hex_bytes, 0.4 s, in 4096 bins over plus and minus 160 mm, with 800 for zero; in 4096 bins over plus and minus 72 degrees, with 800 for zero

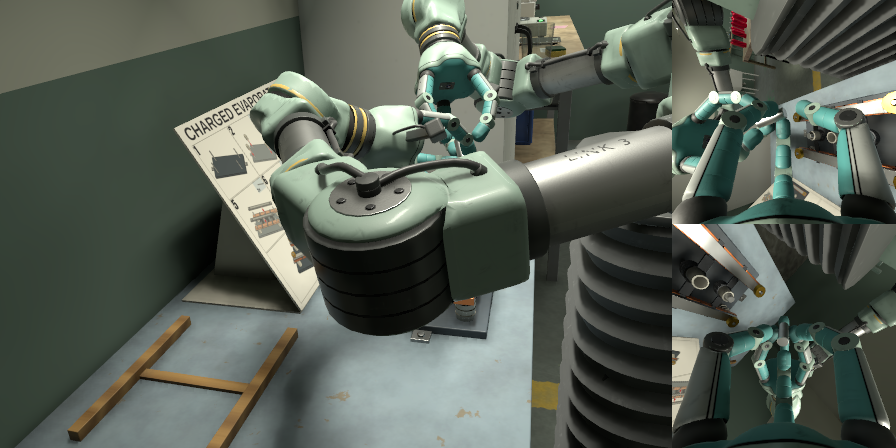R 146 215 763, 2 61 -79, 9 -79 -61, 31, tips 0 -24 146, 21 12 147, -20 12 147. L 137 237 729, 82 40 42, 11 59 -80, 19, tips 0 24 146, 15 -7 149, -10 -7 147. Base. Camera 1289, -3 39 92, 100 8 0

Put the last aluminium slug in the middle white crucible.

800800800800800800EDB80088E80077A7B58098817B2801800800800800800800F79800800800800800800800800800800800800
